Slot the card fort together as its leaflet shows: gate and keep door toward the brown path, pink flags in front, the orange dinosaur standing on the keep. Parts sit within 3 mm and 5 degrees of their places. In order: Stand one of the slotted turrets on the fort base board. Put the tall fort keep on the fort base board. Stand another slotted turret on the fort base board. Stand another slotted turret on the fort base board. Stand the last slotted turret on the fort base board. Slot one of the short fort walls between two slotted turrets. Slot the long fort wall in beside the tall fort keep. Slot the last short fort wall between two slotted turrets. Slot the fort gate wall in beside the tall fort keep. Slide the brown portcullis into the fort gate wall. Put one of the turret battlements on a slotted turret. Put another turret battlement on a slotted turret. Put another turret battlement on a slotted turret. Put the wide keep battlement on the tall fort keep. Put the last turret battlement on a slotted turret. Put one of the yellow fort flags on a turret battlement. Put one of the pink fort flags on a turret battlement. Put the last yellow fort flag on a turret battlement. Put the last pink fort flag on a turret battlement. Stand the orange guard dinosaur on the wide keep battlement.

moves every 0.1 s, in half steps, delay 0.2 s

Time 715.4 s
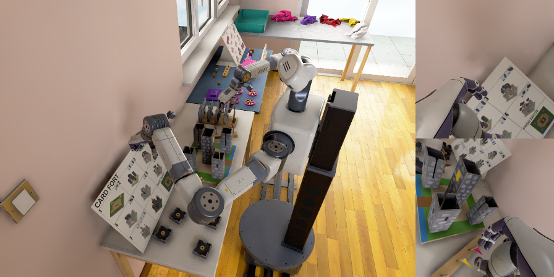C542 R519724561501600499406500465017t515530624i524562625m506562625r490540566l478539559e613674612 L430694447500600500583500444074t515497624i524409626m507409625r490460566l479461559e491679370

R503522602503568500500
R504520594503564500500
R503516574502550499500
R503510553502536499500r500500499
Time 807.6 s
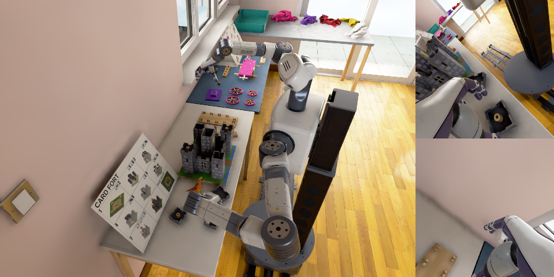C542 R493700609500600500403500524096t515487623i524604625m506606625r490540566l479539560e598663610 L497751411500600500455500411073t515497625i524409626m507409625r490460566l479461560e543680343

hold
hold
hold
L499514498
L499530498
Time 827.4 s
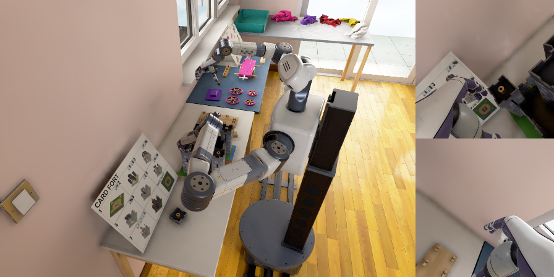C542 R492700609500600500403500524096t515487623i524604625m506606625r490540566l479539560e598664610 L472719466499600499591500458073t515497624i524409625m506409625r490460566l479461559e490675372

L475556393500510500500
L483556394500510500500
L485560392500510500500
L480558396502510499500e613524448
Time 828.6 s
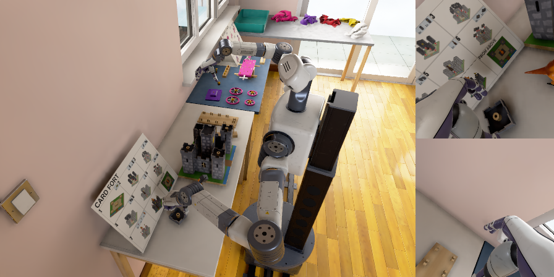C542 R493700609500600500403500524096t515487623i524604625m506606625r490540566l479539560e598664610 L459751417500600500582500443073t515497624i524409625m506409625r490460566l479461559e535687344

hold
hold
L498514501
L497528503
L497542500
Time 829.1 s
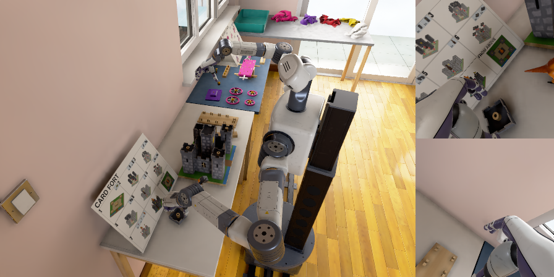C542 R493700609500600500403500524096t515487623i524604625m506606625r490540566l479539560e598664610 L459752418500600500582501443073t515497624i524409625m506409625r490460566l479461559e535687344

L500544500t500494500i500505500m500505500
L500538500
L500530500t500494500i500505500m500505500
L500520500t500495500i500505500m500505500
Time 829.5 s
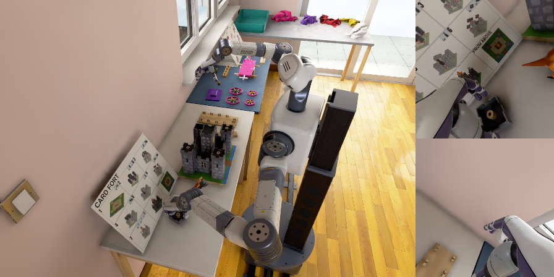C542 R493700609500600500403500524096t515487623i524604625m506606625r490540566l479539560e598664610 L459760418500600500582500443065t515493624i524413625m506413625r490460566l479461559e532686345

L500512500t500495500i500505500m500505500
Lt500495500i500505500m500505500
Lt500501500i500505500m501500500
L500502500t500497500i500501500m500501500
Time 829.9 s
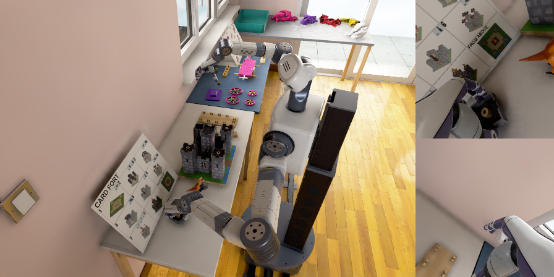C542 R493700609500600500403500524096t515487623i524604625m506606625r490540566l479539560e598664610 L459763418500600500582501443056t515489624i524418625m506418625r490460566l479461559e530686345

Lt500491500i500502500m500503500r500500497l500500498
Lt501490500i500502500l501500497
L500502497t501490499i500504499m500505499r500500497
Lr500500497l501499497
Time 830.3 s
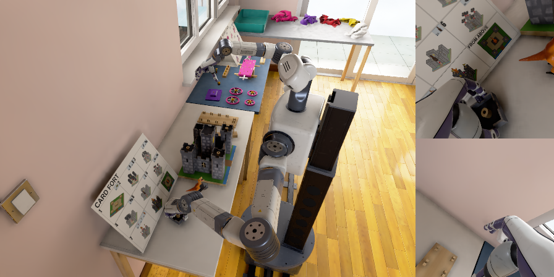C542 R493700609500600500403500524096t515487623i524604625m506606625r490540566l479539560e598664610 L459763418500600500582500443055t515488625i524418626m506418625r490460564l479461558e530686345

Li499505500r500500497
L500502500r500500497l500500498
Lr500499497l500500498
hold
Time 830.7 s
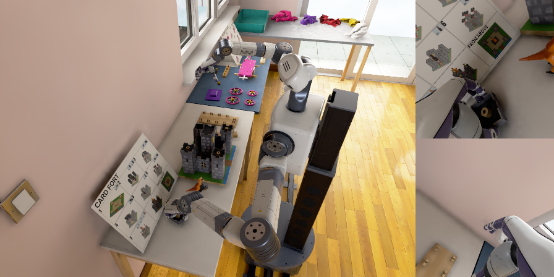C542 R493700609500600500403500524096t515487623i524604625m506606625r490540566l479539560e598664610 L459763418500600500582500443054t515488624i523418625m506418625r490460560l479460555e531686345

L500490500r500499498l500499498
L500470500
L500446500r500499498l500499498e522506495
L500426500e525510495
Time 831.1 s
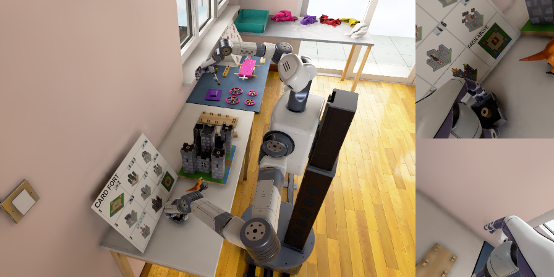C542 R492700609500600500403500524096t515487623i524604625m506606625r490540566l479539560e598664610 L459761417500600500582500443054t515488624i523418626m506418625r490459558l478459552e531686345

L500418503
L500416503t500491500r499498499
L502420512
L504422526500498500500
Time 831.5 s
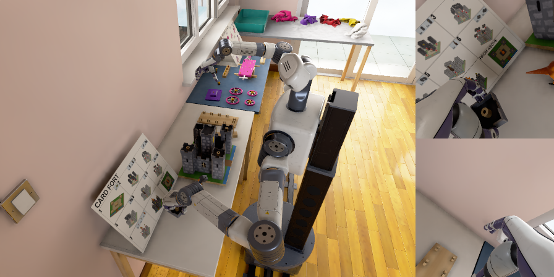C542 R493700609500600500403500524096t515487623i524604625m506606625r490540566l479539560e598663610 L459746418499600500582501443054t515488624i523418626m506418625r490458556l478459551e536687344

L510428549500496500500
L514434575500494500500
L518442595499492498500
L520450607499492498500
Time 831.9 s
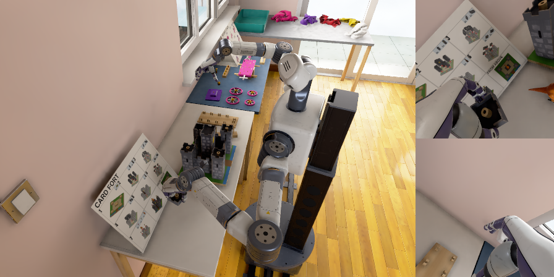C542 R493700609500600500403500524096t515487623i524604625m506606625r490540566l479539560e598663610 L461731426499600500583501445054t515488625i523418626m506418625r490457556l478459551e530687345

L522454610500490500500
L522456610500490500500
L523456607502490499500
L522454610500492500500
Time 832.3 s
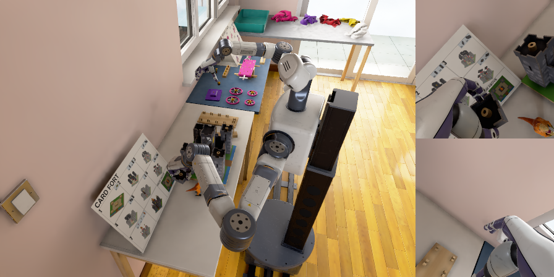C542 R493700609500600500403500524096t515487623i524604625m506606625r490540566l479539560e598663610 L465722447500600500587500450054t515488625i523418626m506418625r490457556l478459551e509682355

L522454610500492500500e395454602
L521454608500492500500e407446610
L522454610500490500500e418438620
L521454608500490500500
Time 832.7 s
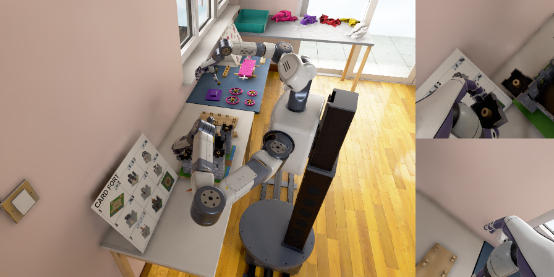C542 R492700609500600500403500524096t515487623i524604625m506606625r490540566l479539560e598664610 L469713468500600500589500455054t515488625i523418626m506418625r490457556l478459551e489674374

L521454608500490500500
L522454610502492499500
L524456608500492500500
L523454607500490500500e483450625
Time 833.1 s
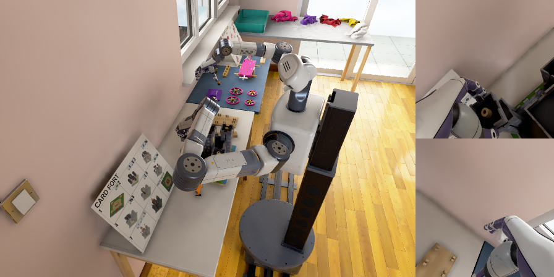C542 R492700609500600500403500524096t515487623i524604625m506606625r490540566l479539560e598664610 L473704490500600500592500461054t515488625i523418626m506418625r490457556l478459551e477663399

L523454607500490500500e494450623
L522452610501490502500e504452622
L522460610501492502500e513460620
L521464608501492502500
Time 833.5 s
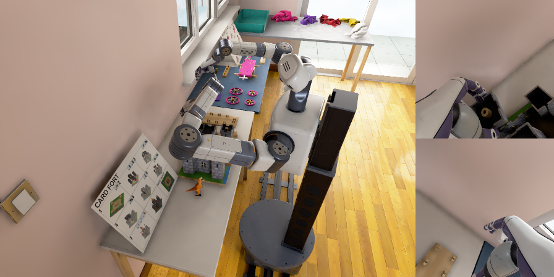C542 R493700609500600500403500524096t515487623i524604625m506606625r490540566l479539560e598664610 L478695511500600500595500468054t515488625i523418626m506418625r490457556l478459551e475654424

L519494594500492500500
L514534569500494500500
L508574538
L502592514
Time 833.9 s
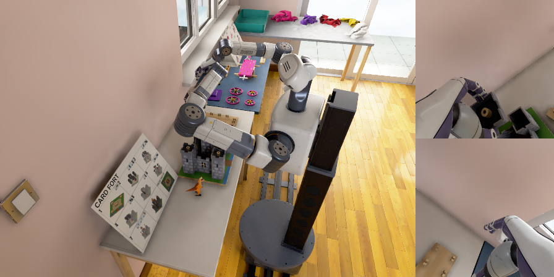C542 R493700609500600500403500524096t515487623i524604625m506606625r490540566l479539560e598664610 L482693529500600499596500473054t515488625i523418626m506418625r490457556l478459551e478651444

L500596503e487542509
L500598500e487542506
L502584499
L502566499
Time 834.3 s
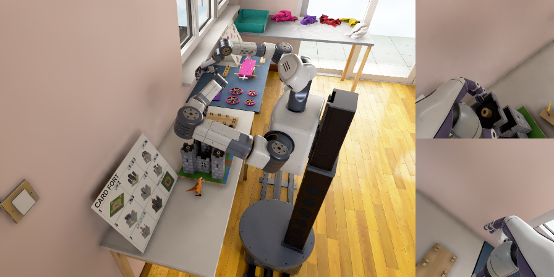C542 R492700609500600500403500524096t515487623i524604625m506606625r490540566l479539560e598664610 L482712531500600500596500473054t515488625i523418626m506418625r490457556l478459551e475659447

L500542500
hold
L500504500t499491499i500504500m500504500
hold
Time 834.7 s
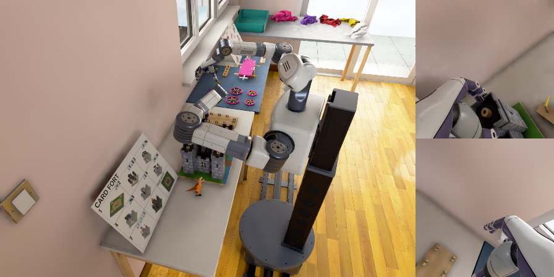C542 R492700609500600500403500524096t515487623i524604625m506606625r490540566l479539560e598663610 L482721531500600500596500473054t515488625i523418626m506418625r490457556l478459551e474664448

hold
L500502500502498499500
L498506501
L498510501504500499500
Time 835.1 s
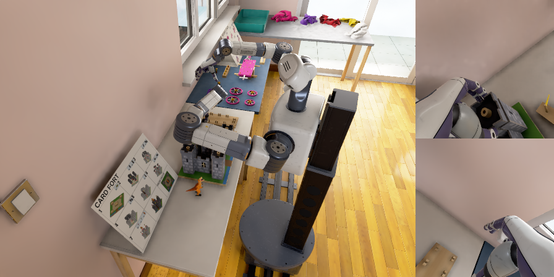C542 R493700609500600500403500524096t515487623i524604625m506606625r490540566l479539560e598663610 L482721531500600500596500473054t514487624i524418626m506418626r490457556l478459551e474664448

L497512500
L499514498
L500512500t502492499m500505499
L500512500
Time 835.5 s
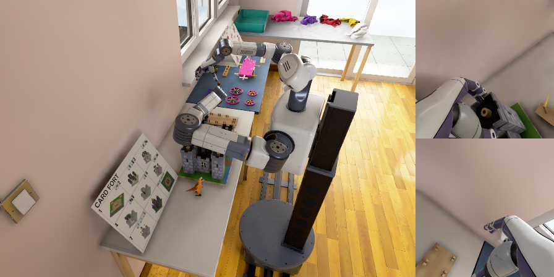C542 R493700609500600500403500524096t515487623i524604625m506606625r490540566l479539560e598663610 L482723532500600502596500473054t514487624i524418626m506418626r490457556l478459551e474666447

L502512499
L500510497
hold
hold
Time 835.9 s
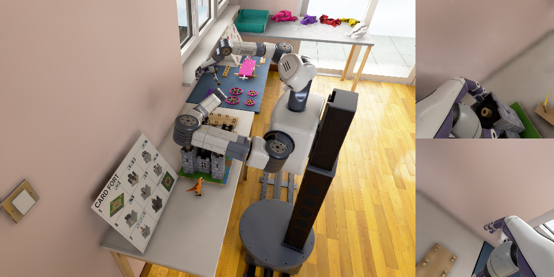C542 R493700609500600500403500524096t515487623i524604625m506606625r490540566l479539560e598663610 L482725531500600502596500473054t515488624i524418626m506418625r490457556l478459551e473667447

hold
Lt500496500i500502500m500502500
Lt499500500i500501500m500501500
Lt500502500i500498500m500498500
Lt500504500i500495500m500496500
Lt500508500i500491500m500492500r500501502l500501501
Li500494500r501504503l501503503
Lt500504500r500501505l501502505
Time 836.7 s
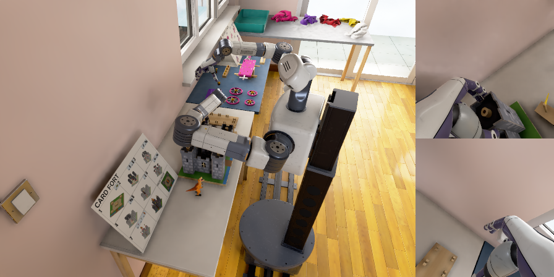C542 R493700609500600500403500524096t515487623i524604625m506606625r490540566l479539560e598664610 L482726531500600502596500473062t515491624i524414626m507415625r490457556l478459551e473667447

Lm500499500r500501503
Lr500499505l500500502
Lt500499500l500500502
hold
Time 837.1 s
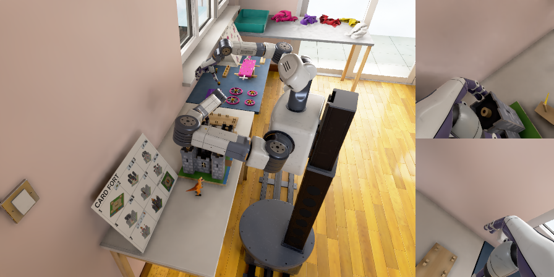C542 R493700609500600500403500524096t515487623i524604625m506606625r490540566l479539560e598663610 L482726531500600502596500473072t515497624i524410626m507410625r490459561l479461556e473667447

Lr500500502l501500502
hold
Lr500501501l500500502
Lr500501501
hold
Ri499502499m500493501
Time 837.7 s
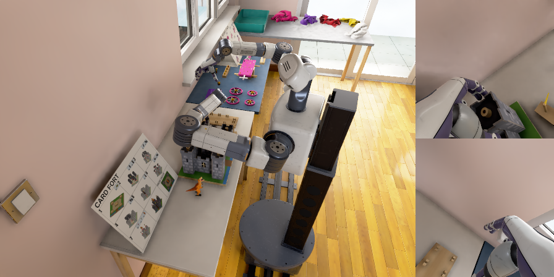C542 R493700609500600500403500524096t515487623i524604625m506606625r490540566l479539560e598663610 L482726531500600502596500473071t515496624i524410626m507410625r490460566l478461559e473667447

Ri496502499m499467495
Ri494502499m499445473
Ri494502499m500451456
Ri496502499m501475462
Rm501493480
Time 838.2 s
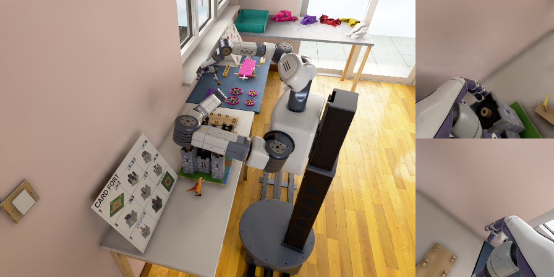C542 R493700609500600500403500524079t515487623i518604624m505558608r490540566l479539560e598663610 L482726531500600502596500473071t515496624i524410626m507410625r490460566l478461559e473667447

Rm501498493
Rm500499495
R500502497t500510502i500495502m500500496 L500496500
R500510482499494498500t500518502i500489502 L500478500
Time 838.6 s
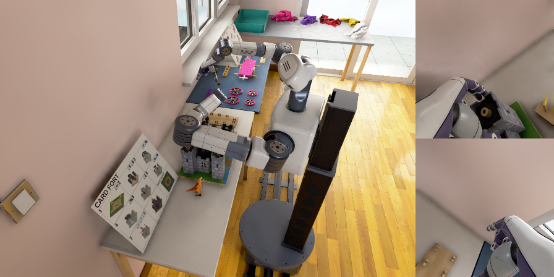C542 R493700609500600500403500524072t515488623i516606624m506543577r490540566l479539560e598663610 L482726531500600502596500473071t515496624i524410626m507410625r490460566l478461559e473667447

R498518460499488498500i499489501 L499454498e506472495
R497532432500478500500t500511500i499488500 L498430494e508458488
R496540412500470500500t500510500i500490500 L494414484t500493500i500504500m500506500e507456478
R497548398500466500500t500513500i500489500 L485416460t500487500i500510500m500512500e501460449
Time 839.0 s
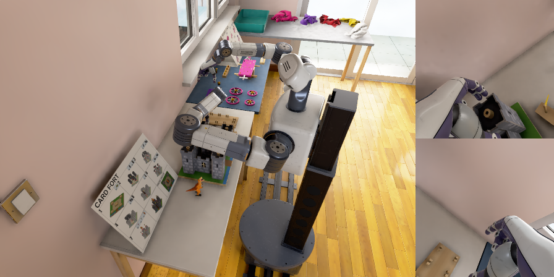C542 R492703604500600500402500519049t515505625i515593626m506544574r490540566l479539560e597665610 L482720531500600502596500473071t515496624i524410626m507410625r490460566l478461559e474663446

R496550393500464500500t500511500i500489500 L474430433t500488500i500510500m500512500
R495550392500464500500t500509500i500489500 L464452405t500489500i500511500m500512500
R495550392497464500500t500509500i500488500 L458466392t500490500i500512500m500512500
R494548395497466500500t500509500i500487500e462506496 L455476386t500492500i500508500m500505500e503502374
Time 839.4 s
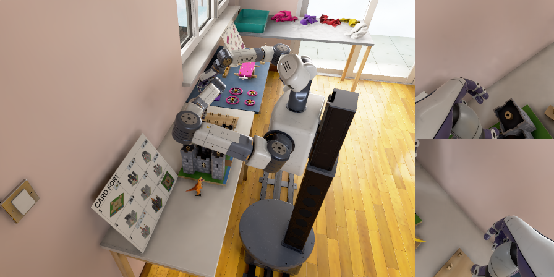C542 R492712585500600501400500496028t515518625i515579626m506544574r490540566l479539560e594667610 L478705522500600502596501473048t515484624i524420626m507422625r490460566l478461559e474657432

R496544403498470501500t500500499i500497499 L457478387497500500500t500498500i500507500m500504500
R496534424500476500500t501506498i501492498m500500499r500500499l500500499 L459476387t500497500
R499526446500482500500t500502499i500497499m500500501r500500501l501500500 L458476386t500498499i500503499m500504499
R498512473t500506499i500493499m500500499r500500499l500500499 L457476387t500498500i500500499m500501500
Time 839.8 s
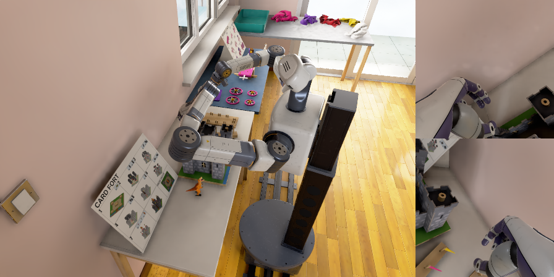C542 R491721565500600500403500474016t515525624i515568625m506543574r490540566l479539560e586668609 L470700500500600502596500473030t515476624i524431626m507431626r490460566l478461559e475658408

Rt500508499i501492499m500500497r500500497l501500497 L457478387e542522386
R500500500 L458476389
Rt500499501i500503501m500500502r500500502l500500501 L458476386
Rt500498501i499503501m500500503r500500503 L457476387
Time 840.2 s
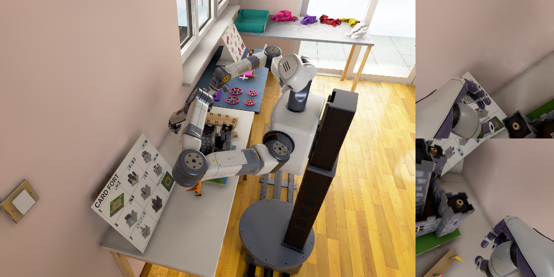C542 R491723559500600500405500468003t515533623i516559624m506543572r490540563l479539557e585669609 L461695478500600501596500473027t515474624i524432625m507432625r490460566l478461559e483663385

Rt500496501i499505501 L457478387
Ri499502501 L457476387
L458476389497500500500
L458476389
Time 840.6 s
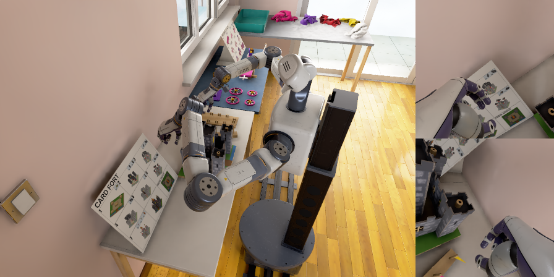C542 R490723560500600500405500468007t515531624i516562625m506543574r490540566l479539559e585669609 L453691455500600501596500473027t515474624i524432625m507432625r490460566l478461559e494670369

L457478387
L459478390
L462480396
L469484421
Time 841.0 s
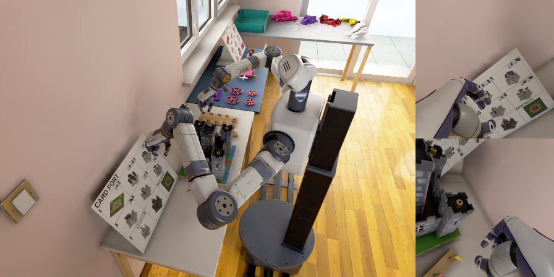C542 R491723560500600500405500468008t515530624i515563626m506543574r490540566l479539559e585669609 L445686433500600501596500473027t515474624i524432625m507432625r490460566l478461559e503676359

L479488444
L489494472
L497498490498500501500
hold
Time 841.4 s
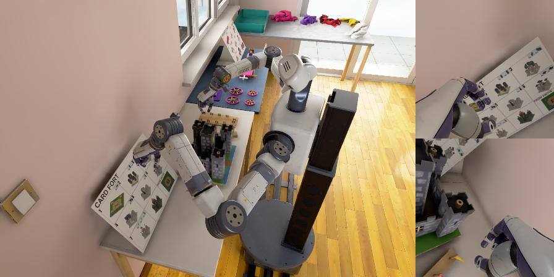C542 R491723560500600500405500468008t515530624i515563626m506543574r490540566l479539559e585669609 L440683419501600500596500473027t515474624i524432625m507432625r490460566l478461559e507678356

hold
R500504500 L498504501
R500518500e500514500 L498516501e500512500
R500536500e500530500 L500534500e503528497
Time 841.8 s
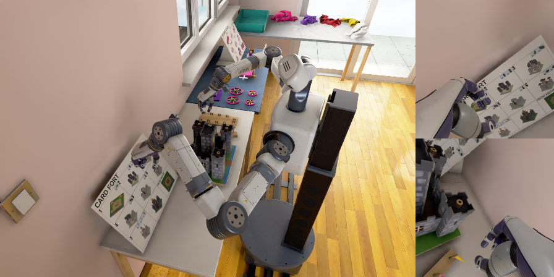C542 R491723560500600500405500468008t515530624i515563626m506543574r490540566l479539559e585669609 L439683418500600500596500473027t515474624i524432625m507432625r490460566l478461559e507678356

R500552500e500544500 L500552500e505542496
R500550500e500546500 L500552500e503546497
R500546500e500546500 L500546500e500544500
R500542500e500544500 L500542500e500544500
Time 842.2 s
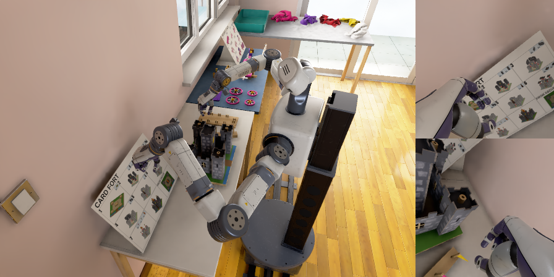C542 R491731560500600500405500468008t515530624i515563626m506543574r490540566l479539559e584676609 L439691418500600500596500473027t515474624i524432625m507432625r490460566l478461559e508685356

R500542500e500544500 L500540500e498542501
R500534500e502538499 L500534500e497540503
R500520500e502528499 L500520500e494532502
Le497514503
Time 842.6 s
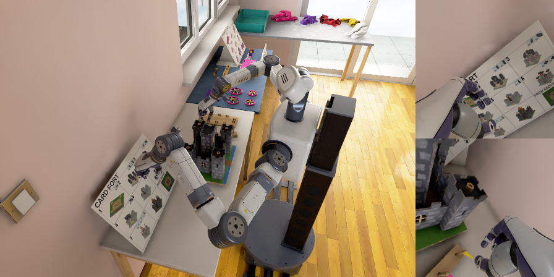C542 R491739560500600500405500468008t515530624i515563626m506543574r490540566l479539559e585684609 L439699418500600500596500473027t515474624i524432625m507432625r490460566l478461559e508693356

hold
hold
hold
hold
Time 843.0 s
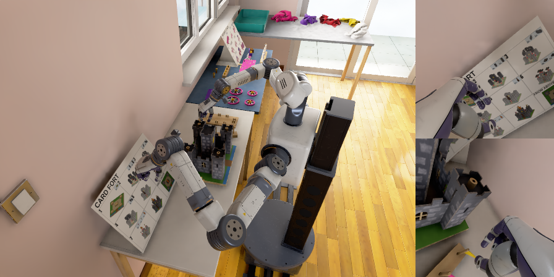C542 R491741560500600500405500468008t515530624i515563626m506543574r490540566l479539559e585686609 L439700418500600500596500473027t515474624i524432625m507432625r490460566l478461559e507695356

R500520500494498500500
R502538499492496499500
R502550499492496499500
R500546500t500504501i501494500
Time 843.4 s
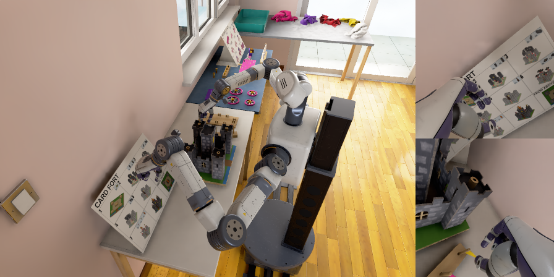C542 R491744559500600497405499467008t515530624i515563626m506543574r490540566l479539559e585688609 L439700418500600500596500473027t515474624i524432625m507432625r490460566l478461559e507695356

R500534500
R500520500t500505500i501494500
Rt500506500i501494500
Rt499506500i500494500
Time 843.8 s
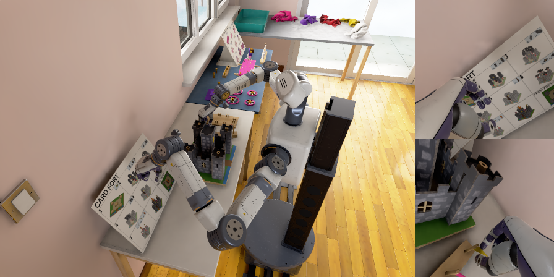C542 R491751559500600495406499466001t515534625i516557626m506543574r490540566l479539559e585691610 L439700418500600500596500473027t515474624i524432625m507432625r490460566l478461559e507695356

Rt499505500i500495500
R500502500t500503499
Rt501506498i501493498m500500499r500500499
Rt501509497i501492497m500500497r500500497l501500497
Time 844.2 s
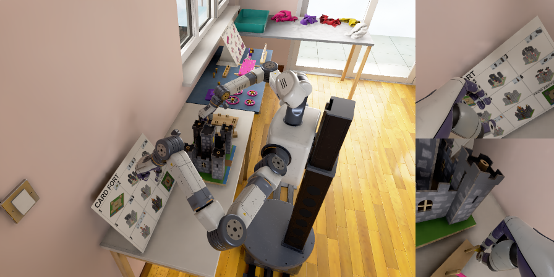C542 R491751559500600495406499466000t515539625i516552626m506543574r490540566l479539559e584691610 L439700418500600500596500473027t515474624i524432625m507432625r490460566l478461559e507695356

hold
Rt501509497i501492497m500500497r500500497
Rm500500497r500500497l500500497
Rm500500497
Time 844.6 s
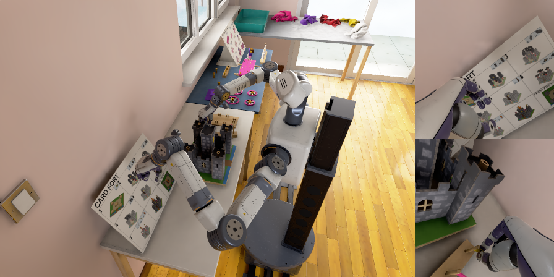C542 R491752559500600495406499466000t515540624i517552626m506543571r490540563l479539556e584692610 L439700418500600500596500473027t515474624i524432625m507432625r490460566l478461559e507695356

Rm500500497r500500497l500501498
R500490500
R500470500m500500497r500501498l500501499
R500444500
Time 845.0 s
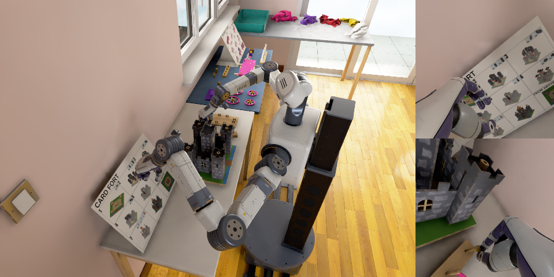C542 R491751559501600495406499466000t515540624i516552626m506544567r490540559l479540554e585691610 L439700418500600500596500473027t515474624i524432625m507432625r490460566l478461559e507695356

R499426498e505468496
R500420500m500501499r499501499l500501499e503466495
R500416500e502464493
R500418500
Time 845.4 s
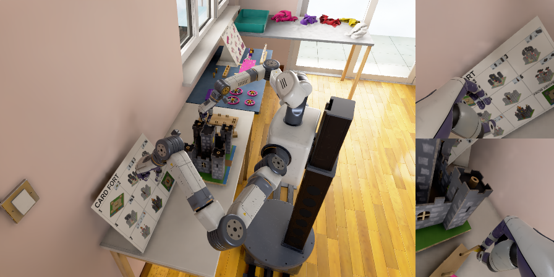C542 R491738559500600495406499466000t515540624i516552626m506544565r490541558l478540553e586686609 L439700418500600500596500473027t515474624i524432625m507432625r490460566l478461559e507695356

R499416498
R499416498
R499416498
R497420490500502500500e491462487
